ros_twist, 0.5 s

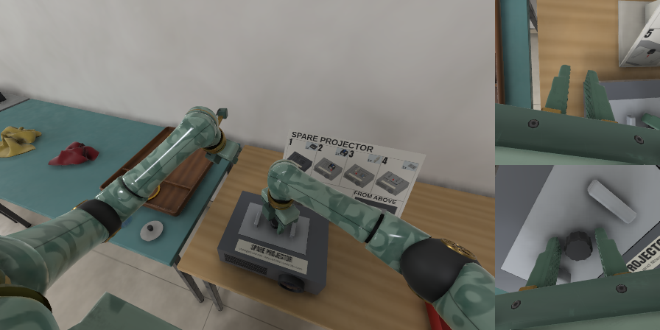R 449 54 115, 0 0 -100, -64 -76 0, 42. L 555 239 235, 50 -10 -86, -21 -98 0, 19. Base. Camera 126 28 671, 67 24 -70, 34 -94 0

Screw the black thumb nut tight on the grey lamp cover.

right_twist: {linear: {x: 0.000, y: 0.000, z: 0.000}, angular: {x: -0.02, y: 0.00, z: 2.07}}
right_gripper: {position: 0.042}
left_twist: {linear: {x: 0.000, y: 0.000, z: 0.000}, angular: {x: 0.00, y: 0.00, z: 0.00}}
left_gripper: {position: 0.019}
cmd_vel: {linear: {x: 0.000, y: 0.000}, angular: {z: 0.000}}
